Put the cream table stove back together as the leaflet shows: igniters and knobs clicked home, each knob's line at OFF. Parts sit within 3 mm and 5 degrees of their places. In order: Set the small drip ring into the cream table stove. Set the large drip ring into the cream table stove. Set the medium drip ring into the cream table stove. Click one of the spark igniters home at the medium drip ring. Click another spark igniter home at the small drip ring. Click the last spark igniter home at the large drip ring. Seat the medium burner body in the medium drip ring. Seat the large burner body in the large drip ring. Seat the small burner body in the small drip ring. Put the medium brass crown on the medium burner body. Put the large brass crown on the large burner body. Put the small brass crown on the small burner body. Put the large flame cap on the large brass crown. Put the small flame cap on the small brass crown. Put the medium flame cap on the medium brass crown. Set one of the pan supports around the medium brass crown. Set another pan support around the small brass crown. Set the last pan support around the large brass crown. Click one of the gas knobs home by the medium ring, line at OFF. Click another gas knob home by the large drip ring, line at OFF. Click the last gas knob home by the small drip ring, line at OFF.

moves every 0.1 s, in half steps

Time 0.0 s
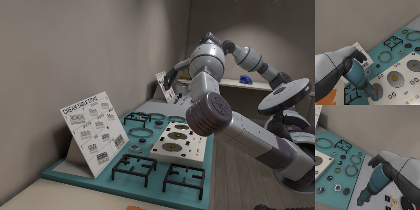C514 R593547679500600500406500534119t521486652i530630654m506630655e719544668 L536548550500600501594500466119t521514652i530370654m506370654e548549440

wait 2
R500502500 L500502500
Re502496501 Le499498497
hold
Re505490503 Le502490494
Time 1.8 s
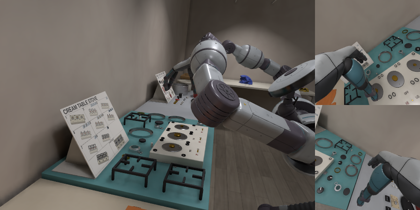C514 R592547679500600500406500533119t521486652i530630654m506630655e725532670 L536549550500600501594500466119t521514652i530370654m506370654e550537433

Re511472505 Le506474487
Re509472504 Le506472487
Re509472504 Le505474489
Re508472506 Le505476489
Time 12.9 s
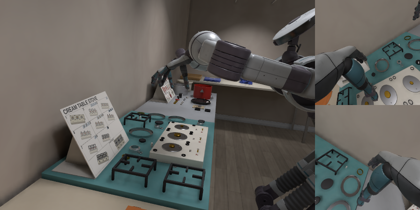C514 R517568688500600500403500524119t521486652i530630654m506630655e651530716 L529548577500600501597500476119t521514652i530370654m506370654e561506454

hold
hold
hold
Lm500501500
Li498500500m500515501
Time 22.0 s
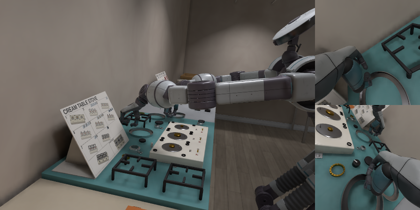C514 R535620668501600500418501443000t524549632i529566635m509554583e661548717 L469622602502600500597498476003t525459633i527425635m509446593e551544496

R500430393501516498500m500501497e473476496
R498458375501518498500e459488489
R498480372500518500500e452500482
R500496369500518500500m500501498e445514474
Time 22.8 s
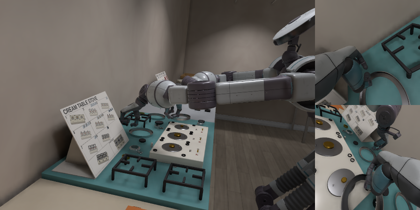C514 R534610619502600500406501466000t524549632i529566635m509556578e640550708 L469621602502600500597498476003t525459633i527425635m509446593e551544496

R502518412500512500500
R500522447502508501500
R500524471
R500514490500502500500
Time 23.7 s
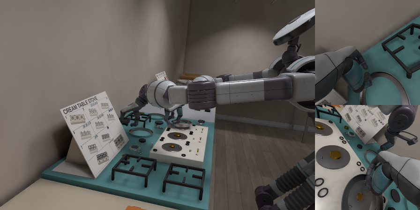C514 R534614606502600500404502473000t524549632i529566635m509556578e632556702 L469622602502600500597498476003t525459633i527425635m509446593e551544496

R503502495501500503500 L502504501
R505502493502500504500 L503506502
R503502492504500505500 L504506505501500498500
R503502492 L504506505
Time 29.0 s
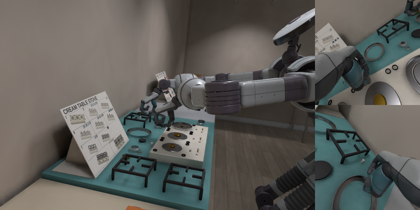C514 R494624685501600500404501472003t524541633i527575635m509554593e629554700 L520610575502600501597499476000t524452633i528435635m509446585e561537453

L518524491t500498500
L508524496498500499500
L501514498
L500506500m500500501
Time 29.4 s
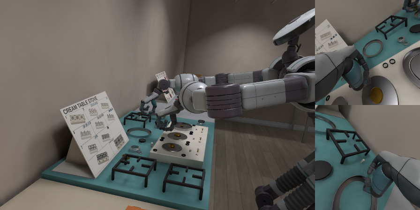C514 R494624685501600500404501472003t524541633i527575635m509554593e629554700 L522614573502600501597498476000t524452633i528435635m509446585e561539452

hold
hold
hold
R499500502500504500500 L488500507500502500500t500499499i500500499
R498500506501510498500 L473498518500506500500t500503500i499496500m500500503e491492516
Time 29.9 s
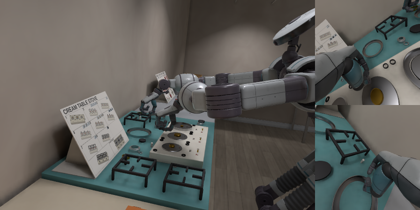C514 R494624685501600500403501474003t524541633i527575635m509554593e629554700 L521614574502600500597498475000t524451633i528434635m509446586e561539452

R498500511501518498500 L447498534500510500500t500507500i499491500m500500506e483490535
R497502512500522500500 L423498549500514500500t500508501i498490501m500500507e479492549
R497504512500520500500 L405500561500518500500e475498561
R496502509500514500500 L393500567502520501500t500502500i499497500e474496570
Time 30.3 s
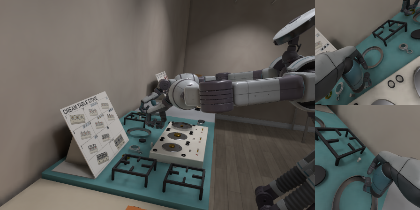C514 R493624687502600500401502487003t524541633i527575635m509554593e629552701 L505614584503600499593497465004t524459634i526424636m509446593e557537462

L389500570502520501500e475500580
R499498502502502501500 L389500570502520501500e476504588
L391504571503520502500e478508592
L393516567502520504500e482514597
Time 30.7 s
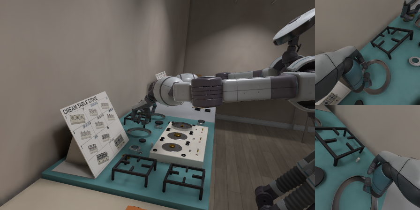C514 R493624688502600500401502489003t524541633i527575635m509554593e629552701 L484615599504600499588497452004t524459633i526424635m509446593e552538480

L406530559502518504500e488524596
L426542548502514504500e495532581
L452542530502508504500
L475532515502504504500
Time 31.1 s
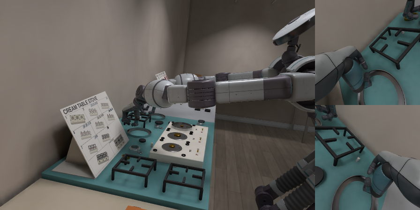C514 R493625688502600500401502489003t524541633i527575635m509554593e629552701 L470623608503600499583497444004t524459633i526424635m509446593e551543497

L489514505
hold
hold
L500502500500500500500
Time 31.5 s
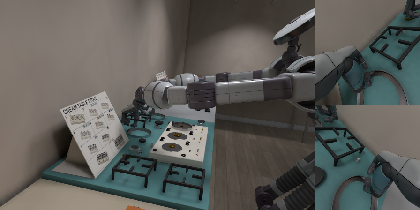C514 R493624687502600500401502489003t524541633i527575635m509554593e629552701 L470624608502600500583498444004t524459633i526424635m509446593e551544498

L500502500
hold
hold
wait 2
L502506501
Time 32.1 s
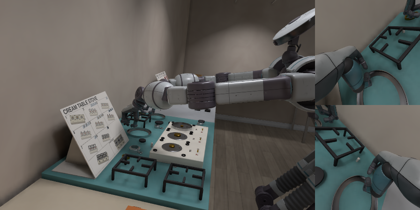C514 R493624688502600500401502489003t524541633i527575635m509554593e629552701 L470624608502600500583498444004t524459633i526424635m509446593e551544498

L503514502
L503522502
L500526500t500497500i500502500
L500522500t500494500i500505500
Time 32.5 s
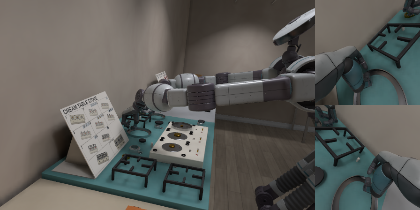C514 R493624688502600500401502489003t524541633i527575635m509554593e629552701 L470629608502600500583498444002t524458633i527425635m509446593e552546499

L500516500
Lt500496500i500505500
L500502500t500497500i500505500
Lt500497500i500505500
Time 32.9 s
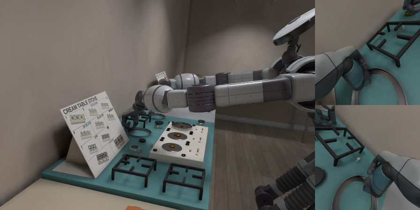C514 R493624688502600500401502489003t524541633i527575635m509554593e629552701 L470630608502600500583498444000t524453633i527431636m509446593e552548499

Lt500497500i500505500
Lt500499499i500502499
Lt501496497i501505497m500500497
Lt502492495i502508494m500501496
Lt502491495
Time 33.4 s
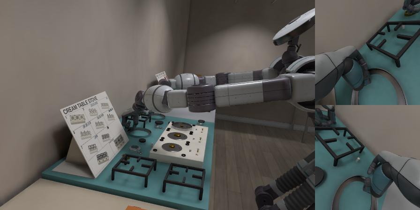C514 R493624688502600500401502489003t524541633i527575635m509554593e629552701 L470630608502600500583498444000t524451632i528433635m509446590e552548499

Lt502490495i502509495m500500496
L500498500t501491496m500500496
L501486498m500500496
L505470496m500500496e496478488
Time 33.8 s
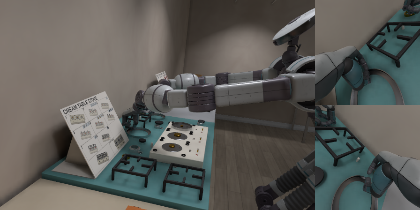C514 R493624688502600500401502489003t524541633i527575635m509554593e629552701 L470628608502600500583498444000t524451633i528433635m509446585e552547499

L521442490e495460468
L542422481m500500496
L570416465
L594430451m500499497e509458402
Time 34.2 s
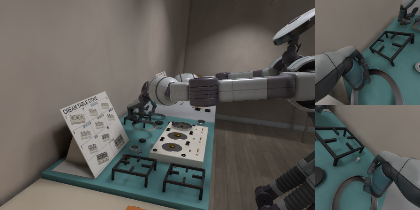C514 R493624688502600500401502489003t524541633i527575635m509554593e629552701 L480614603501600500583499444000t524451633i528433635m509446581e551539488

L607456443e515468396
L613478441e521480403
L616496441m500499498e524492408
L614500443e527496414
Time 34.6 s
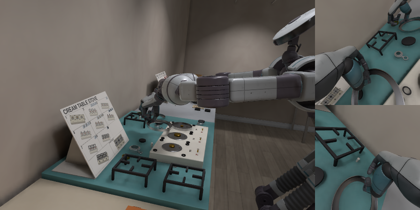C514 R493624688502600500401502489003t524541633i527575635m509554593e629552701 L502609591500600501583500444000t524451633i528433635m509445579e555535468

L614504443e528502424
L607504447e527500432
L585510457e522502450
L560520469
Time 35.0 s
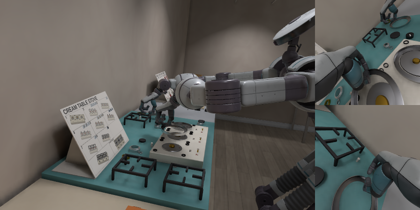C514 R493624687502600500401502489003t524541633i527575635m509554593e629552701 L522610581501600501583500444000t524451633i528433635m509444578e561535453

L533524484
L513524495
L503516499
hold
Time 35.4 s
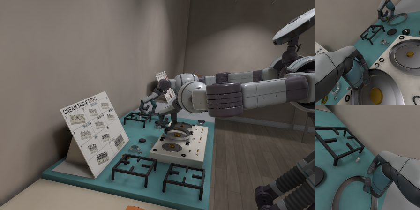C514 R493624688502600500401502489003t524541633i527575635m509554593e629552701 L525614579502600500583499444000t524451633i528433635m509444578e562538451

L500498500498500499500
L500498500
hold
hold
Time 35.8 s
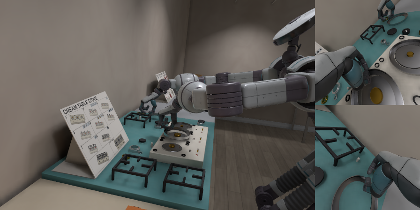C514 R493624688502600500401502489003t524541633i527575635m509554593e629552701 L525614579502600500583498444000t524451633i528433635m509444578e562537451

hold
hold
R500504500 L502500504497500501500
R503508499498502499500 L504502505
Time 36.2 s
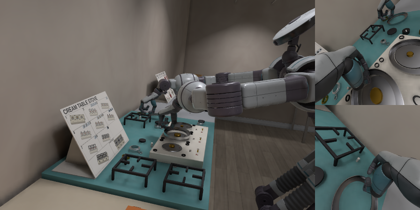C514 R493625687502600500401502489003t524541633i527575635m509554593e629552701 L525614580502600499583498444000t524451633i528433635m509444578e562537451

R502512501 L504504508494500501500
R502512501 L504504505494500501500
R500512500 L502506504
R500512500 L502510501498500499500
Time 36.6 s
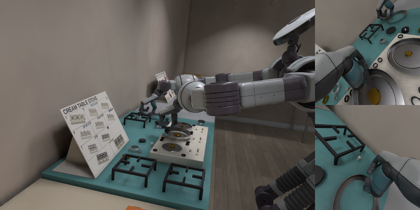C514 R493627688502600500401502490003t524541633i527575635m509554593e629553700 L525615581501600496583497444000t524451633i528433635m509444578e560538454

R500510500 L500512500
R501510498t500501500i500499500 L500512500
R502512501t499505500i500495500 L500512500
R500512500 L502510501
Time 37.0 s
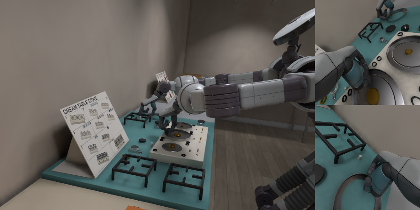C514 R493629688502600500401502490000t524543633i527573635m509554593e629554700 L525618581501600496583497444000t524451633i528433635m509444578e560539454

R500506500t500504500i501495500 L500506500
Rt500503500i500495500
Rt500503500i500495500
Rt500503500i500496500
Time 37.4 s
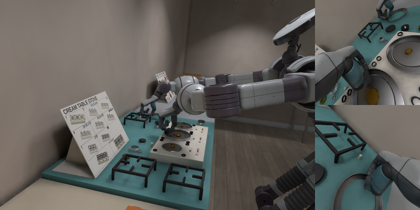C514 R493630688502600500401502490000t524547633i527567636m509554593e629555700 L525618581501600496583497444000t524451633i528433635m509444578e561539454

Rt501500500i500500499
Rt501502498i501497498m500500499
Rt501506496i501493496m500499496
Rt501509495i502490495 Lt502491496
Rm500500496
R500492500t501509496m500500496 L500502500t501496498i500505497
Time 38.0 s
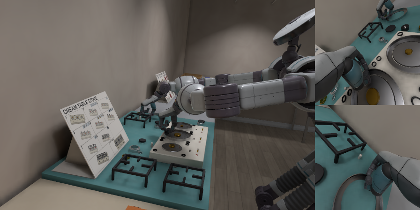C514 R493630688502600500401502490000t524548632i528566635m509554589e629555700 L525618581501600496583497444000t524451633i528433635m509444578e561539454

R499480497m500500496 L500500500t499500500i500501500
R502456487t501506497i501494497m500500496 Lt500501500i500499500
R504430469t500504498i500496498m500500496e505464513
R507416444500502500500m500500496 Lt500501500i500498500
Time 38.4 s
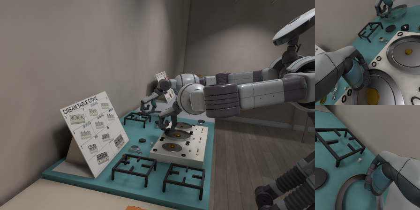C514 R494622685502600500401502490000t524548633i528566635m509554584e630551702 L525618581502600496583496444000t524453633i528432635m509444578e560539454

R510420415t501505498i501495497m500500496 Lt500501500
R515446394501504498500t501507497i501494496 L500498500t500505500i500494500m500500501
R515470386t501508496i501493496m500501498e489486495 L500492500t500506500i499494500m500501507
R516490385499504497500t501509496i502492495m500502498e479492488 L500484500t500503500i499497500m500502508
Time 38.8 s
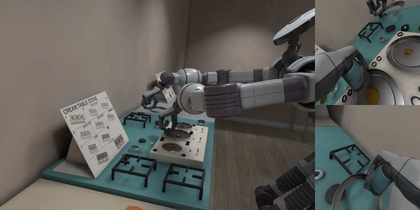C514 R496610665501600500400502492000t524548633i528566635m509554580e630546702 L525618581502600496583496444000t524456633i528427635m509445580e560539454

R515496382498504499500t501510495i502491494e477500484 L498474499t500504500i499496500m500502509e499480497
R516500380e473506479 L495456487500504500500t500506500i499494500m500500507e504468483
R516500380500502500500i501490494e471508475 L488430468500508500500t500507500i499493500m500499506e514454461
R517500383501504498500e466508472 L481418439501512498500t500504500e530452435
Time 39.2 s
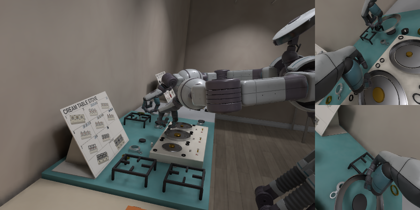C514 R499610642502600500400502495000t524548633i528566635m509556579e625547699 L524609578501600496581496442008t524462633i527421635m509446590e561533451

R516498380e462508467 L471416412503518499500e545452412
R516500380499504497500e460510463 L464436390503524499500m500500501e559462400
R516500380e458510459 L459460380503526499500e565476402
R515500382500504500500e454510454 L459484375502526497500e567490410
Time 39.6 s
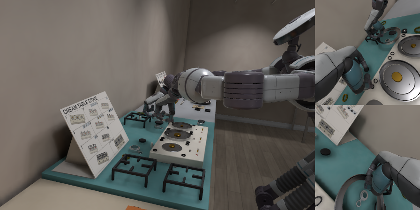C514 R502610618502600499400502498000t524548633i528566635m509556579e617549692 L517596558500600497572498430011t524464633i526419635m509446592e572526432

R515500382e452510450 L458496374502526497500e564498420
R515500382500504500500e451510444 L457500376501526498500e562500431
R515500382501504498500e450510439 L458502377503528499500e555504441
R515498382501504498500e449510436 L458500377503528499500e551506450
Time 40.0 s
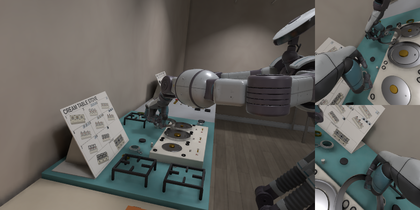C514 R505610594502600500400502501000t524548633i528566635m509556579e607551681 L509595533500600498557498418011t524464633i526419635m509446592e584525418

R515500382500504500500e450510432 L459500375503526499500e544510460
R515500382500504500500e450510427 L458498377503526499500e537510467
R515498382e451508423 L457498379501526498500e530510477
R518502382501502498500e453510417 L461502384501526498500e517510485
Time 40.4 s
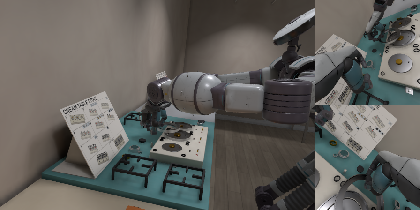C514 R508610570502600499400502503000t524548633i528566635m509556579e597553667 L500595509500600500541500409011t524464633i526419635m509446593e592528410

R515500382500504500500e455508413 L462500392500524500500e511508491
R515500382500504500500e457508410 L469500414500520500500e506506499
R517500383500504500500e462506406 L480500440500514500500e499504497
R515504394500504500500e469508411 L488498468
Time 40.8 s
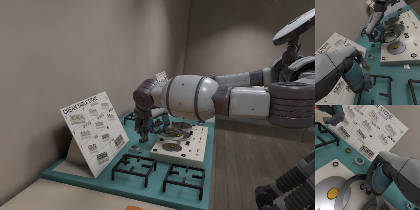C514 R511610546502600499400502506000t524548633i528566635m509556579e588555649 L493595491500600501528501404011t524464633i526419635m509446593e594529409

R513512410e475510423
R510522436502502501500
R506524463
R503518485
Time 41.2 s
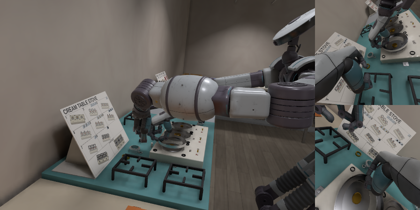C514 R513613532502600500400502507000t524548633i528566635m509556579e584557636 L493595489500600501527500404011t524464633i526419635m509446593e594529409

L500500500
hold
hold
hold
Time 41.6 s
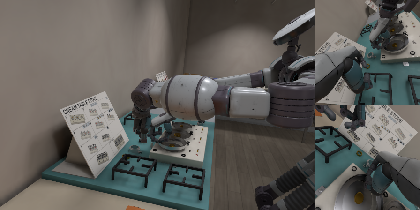C514 R513614531502600500400502507000t524548633i528566635m509556579e584558636 L493595489500600500527500404011t524464633i526419635m509446593e594529409

R498500499498500499500
hold
hold
hold
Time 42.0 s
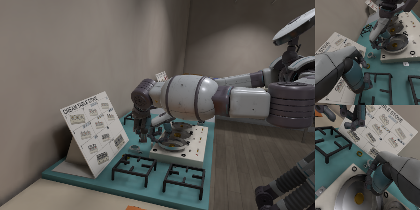C514 R513614531502600499400502507000t524548633i528566635m509556579e585558636 L493595489500600500527500404011t524464633i526419635m509446593e594529409

hold
R499502497
R497502493
R498504492
